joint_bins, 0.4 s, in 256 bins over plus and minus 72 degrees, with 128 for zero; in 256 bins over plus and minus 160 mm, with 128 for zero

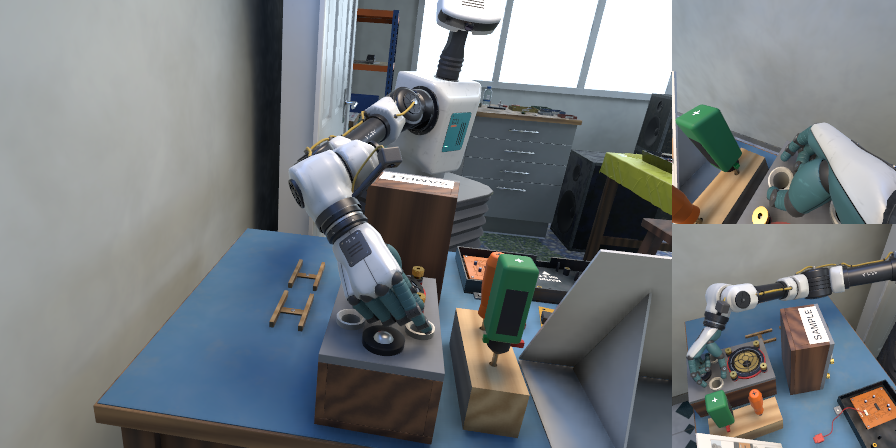R joints 40 66 67 80 -63 27, 557 -629 140, 40 53 -75, 80 -60 0, 23, tips 15 20 125, 15 73 125, 6 43 74, -10 40 66, -21 39 60. Torso joints 227. Base. Camera 880 -1045 456, -72 59 -36, 61 79 7

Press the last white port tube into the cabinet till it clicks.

128 128 128 128 128 128 0 129 139 125 129 117 125 128 128 127 128 128 128 128 128 128 128 128 128 128
